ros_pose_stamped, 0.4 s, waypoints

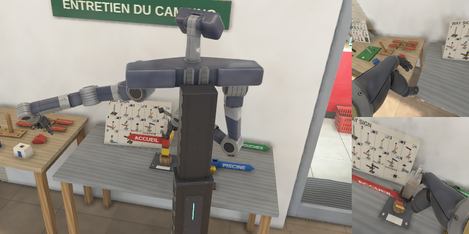R 372 56 947, 11 34 -93, 94 -33 -1, 36, tips 15 19 124, 23 70 126, 6 70 125, -10 43 56, -22 41 51. L 314 683 1039, 15 -40 -90, -94 -35 0, 56, tips 15 -12 125, 24 -82 125, 6 -83 125, -10 -40 66, -21 -40 59. Base. Camera -1229 253 1938, 87 -13 -48, -13 -99 3
right_pose: {position: {x: 0.3721, y: 0.0561, z: 0.9473}, orientation: {x: -0.802, y: -0.569, z: -0.144, w: 0.109}}
right_gripper: {position: 0.0360}
right_thumb: {thumb_x: 0.0148, thumb_y: 0.0190, thumb_z: 0.1242}
right_index: {index_x: 0.0234, index_y: 0.0702, index_z: 0.1255}
right_middle: {middle_x: 0.0061, middle_y: 0.0697, middle_z: 0.1250}
right_ring: {ring_x: -0.0101, ring_y: 0.0433, ring_z: 0.0558}
right_little: {little_x: -0.0217, little_y: 0.0414, little_z: 0.0508}
left_pose: {position: {x: 0.3140, y: 0.6830, z: 1.0395}, orientation: {x: 0.802, y: -0.556, z: 0.178, w: 0.126}}
left_gripper: {position: 0.0557}
left_thumb: {thumb_x: 0.0147, thumb_y: -0.0117, thumb_z: 0.1245}
left_index: {index_x: 0.0239, index_y: -0.0822, index_z: 0.1253}
left_middle: {middle_x: 0.0065, middle_y: -0.0826, middle_z: 0.1252}
left_ring: {ring_x: -0.0098, ring_y: -0.0403, ring_z: 0.0661}
left_little: {little_x: -0.0211, little_y: -0.0395, little_z: 0.0593}
base: {forward: 0.0000, left: 0.0000, turn_left: 0.000}

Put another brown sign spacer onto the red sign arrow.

right_pose: {position: {x: 0.3724, y: 0.0559, z: 0.9343}, orientation: {x: -0.803, y: -0.568, z: -0.146, w: 0.109}}
right_gripper: {position: 0.0213}
right_thumb: {thumb_x: 0.0159, thumb_y: 0.0228, thumb_z: 0.1233}
right_index: {index_x: 0.0233, index_y: 0.0680, index_z: 0.1248}
right_middle: {middle_x: 0.0064, middle_y: 0.0678, middle_z: 0.1242}
right_ring: {ring_x: -0.0104, ring_y: 0.0427, ring_z: 0.0560}
right_little: {little_x: -0.0213, little_y: 0.0414, little_z: 0.0508}
left_pose: {position: {x: 0.3142, y: 0.6830, z: 1.0394}, orientation: {x: 0.802, y: -0.556, z: 0.178, w: 0.126}}
left_gripper: {position: 0.0560}
left_thumb: {thumb_x: 0.0148, thumb_y: -0.0118, thumb_z: 0.1246}
left_index: {index_x: 0.0240, index_y: -0.0830, index_z: 0.1251}
left_middle: {middle_x: 0.0065, middle_y: -0.0824, middle_z: 0.1251}
left_ring: {ring_x: -0.0098, ring_y: -0.0403, ring_z: 0.0663}
left_little: {little_x: -0.0208, little_y: -0.0395, little_z: 0.0592}
base: {forward: 0.0000, left: 0.0001, turn_left: 0.000}
